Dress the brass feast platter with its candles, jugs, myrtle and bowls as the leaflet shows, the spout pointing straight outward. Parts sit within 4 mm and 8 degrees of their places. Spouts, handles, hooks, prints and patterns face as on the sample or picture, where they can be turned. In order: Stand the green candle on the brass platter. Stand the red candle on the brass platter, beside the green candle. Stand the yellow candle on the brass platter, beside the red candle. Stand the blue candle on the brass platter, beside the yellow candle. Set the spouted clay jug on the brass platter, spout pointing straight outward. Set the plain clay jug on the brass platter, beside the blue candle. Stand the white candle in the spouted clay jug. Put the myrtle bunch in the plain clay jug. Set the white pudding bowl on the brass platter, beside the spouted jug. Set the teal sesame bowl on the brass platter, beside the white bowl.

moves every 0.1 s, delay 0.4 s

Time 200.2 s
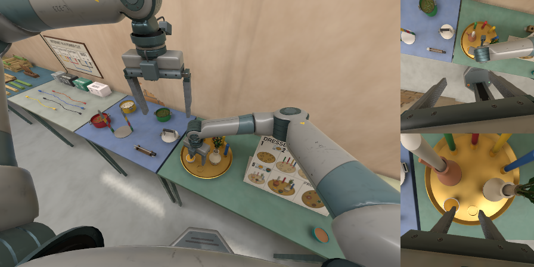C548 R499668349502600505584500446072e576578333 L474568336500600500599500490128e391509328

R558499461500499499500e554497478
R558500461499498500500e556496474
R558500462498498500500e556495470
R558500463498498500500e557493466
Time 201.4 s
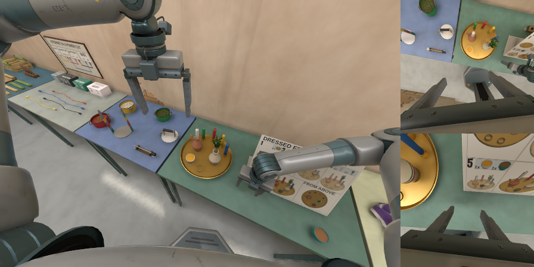C548 R560667309502600506587501451081e636572304 L474568336500600500599500490128e390510328

R557500463499498500500e537486415
R557500462e529486412
R557499462499499500500
R557499463499499500500
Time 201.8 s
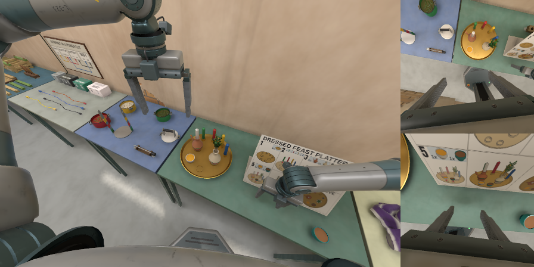C548 R581668296501600503588500453081e654567281 L474568336500600500599500490128e390510328

R557500463498498500500
R556501464
R554502465498498500500
R545505471
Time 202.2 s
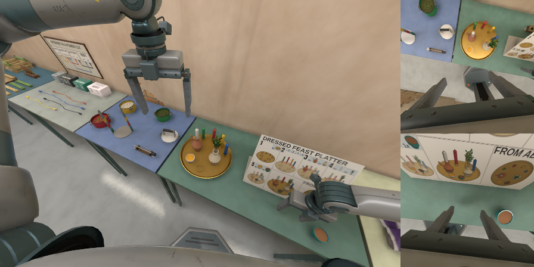C548 R601668283501600502589501454081e665561249 L474568336500600500599500490128e390510328

R532507479
R518507488
R508504495
R502501498
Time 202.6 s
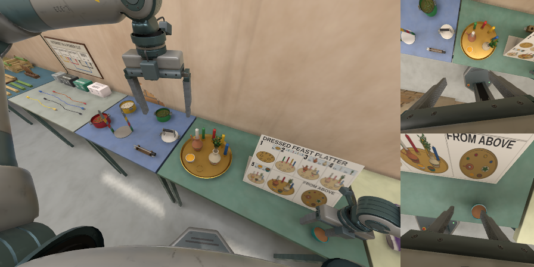C548 R621669271500600500590501456081e667554219 L474568336500600500599500490128e390510329

hold
hold
hold
hold
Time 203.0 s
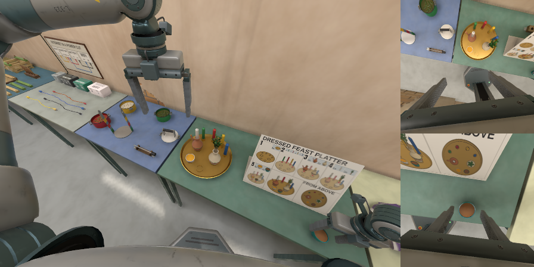C548 R628671267500600500590500457081e665552210 L474568336500600500599500490128e390510328

R498499500
R497499500
hold
hold
hold
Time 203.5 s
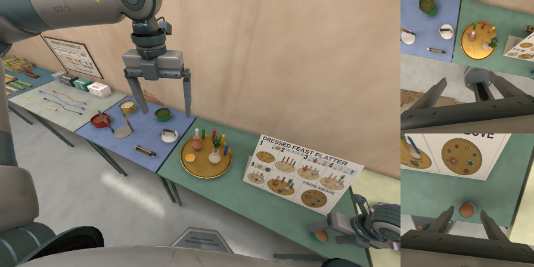C548 R628671266500600500590500457081e665552210 L474568336500600500599500490128e390510329

R499507499
R499516499
R499522499500499500500
R499521499
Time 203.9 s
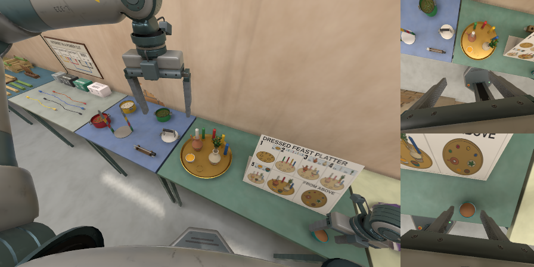C548 R628671267500600500590500457081e666552211 L474568336500600500599500490128e390510328

R499513499
R499506499
hold
R499499499500500500460
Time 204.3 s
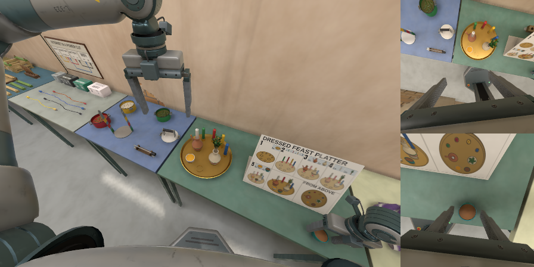C548 R628677266500600500590500457081e666553215 L474568336500600500599500490128e390510328

R499499499500500500460
R499499499500500500460
R499499500500500500490
R499499500500500500490
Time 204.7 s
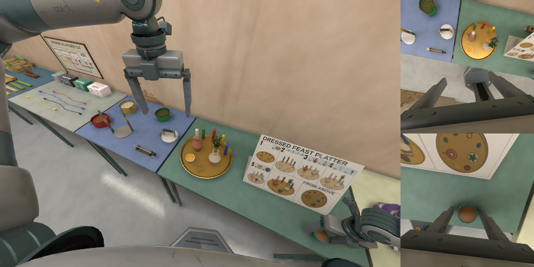C548 R628680266500600500590500457080e667554218 L474568336500600500599500490128e390510328

R499499500500500500490
hold
hold
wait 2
R499492499
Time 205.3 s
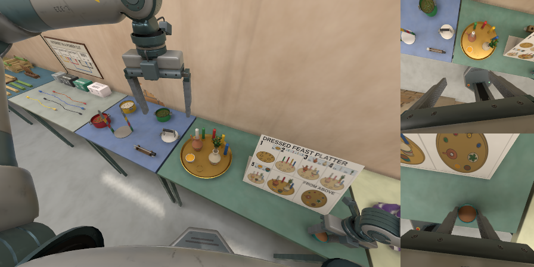C548 R628679266500600500590500457054e667554218 L474568336500600500599500490128e390510328

R499484499
R499475499
R497471500
R487475506
R474483514501499499500
R460491523501498499500
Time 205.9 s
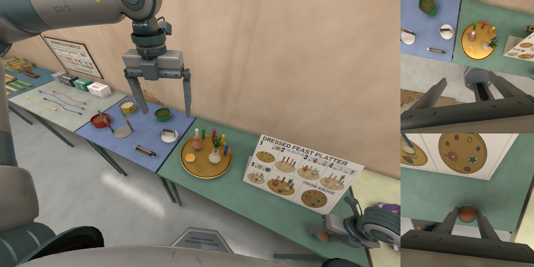C548 R628676266500600500590500457054e666553216 L474568336500600500599500490128e390510328

R450495529501497500500
R444498532501496500500
R442500532501496500500
R441500532501496500500e489524586
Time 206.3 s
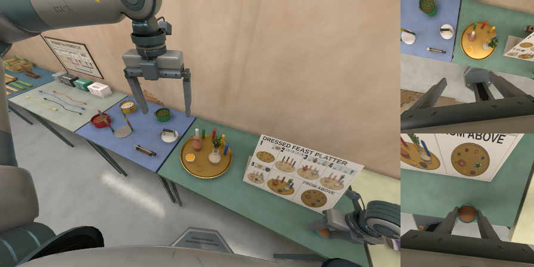C548 R622669270500600500591500458054e666552214 L474568336500600500599500490128e390510329

R441500533501497500500
R442500534501497500500
R443500533501497500500
R443500533501497500500e464521577
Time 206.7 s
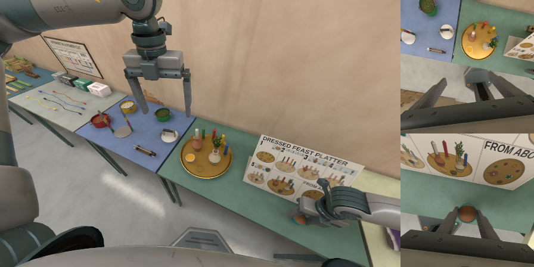C548 R603668281501600501592500462054e667560238 L474568336500600500599500490128e390510328

R442500532501496500500e459519574
R442499533502496500500e455517569
R442500532502496500500e452517563
R442500532502497500500e449515558
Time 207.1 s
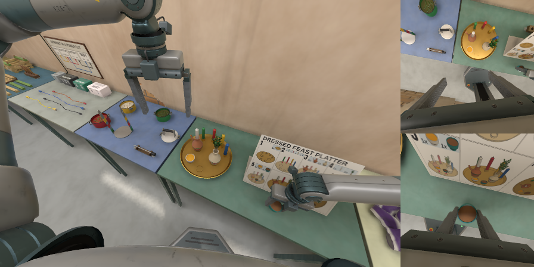C548 R583669293501600502594500465054e659568268 L474568336500600500599500490128e390510328

R442501532502497500500e447512554
R442500532503497500500
R442500532503497500500
R442500532502497500500
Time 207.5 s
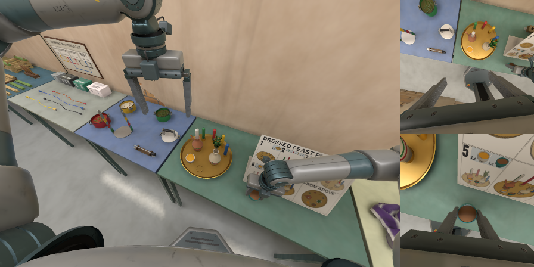C548 R562669305502600504595500470054e644575293 L474568336500600500599500490128e390509328

R443501533501496501500e445504535
R444501534500496501500
R445500535499496501500
R445500536498497501500
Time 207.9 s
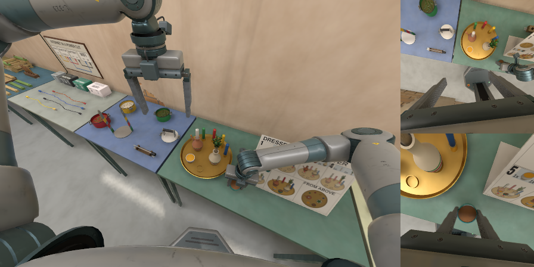C548 R542670317502600506596500473054e625580311 L474568336500600500599500490128e390509328

R446500536498497501500
R449502535497497501500
R454504532497497502500e452503513
R465506524e462502509
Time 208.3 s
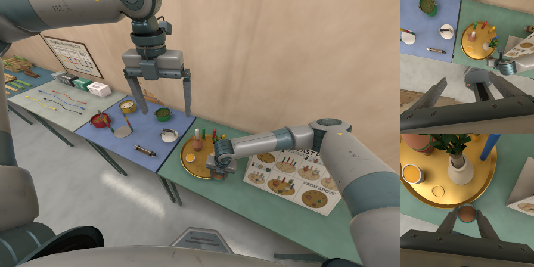C548 R522670329501600505597500478054e605581323 L474568336500600500599500490128e390509328

R478507516499499501500e475505504
R490505507e487505501
R498503502e495503500
hold
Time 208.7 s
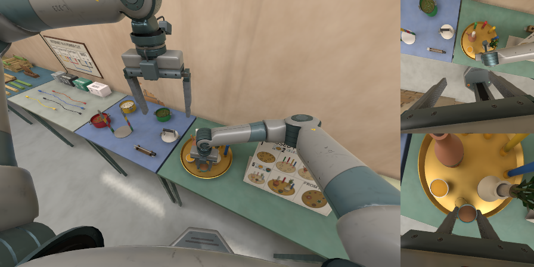C548 R504672342501600500598499481054e587582329 L474568336500600500599500490128e390509328

hold
hold
hold
hold
